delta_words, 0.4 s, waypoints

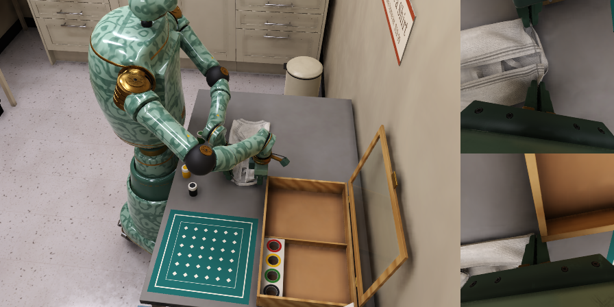R 99 1237 1046, -2 100 0, -9 0 -100, 3. L -16 1244 1077, 26 96 -14, -55 3 -83, 4. Base. Camera 1261, -1 72 69, 100 1 0

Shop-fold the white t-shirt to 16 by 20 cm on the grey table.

R up 8 away 3 tipaway 0 close 1 L right 2 up 7 away 4 ccw 1 close 3 B500500500
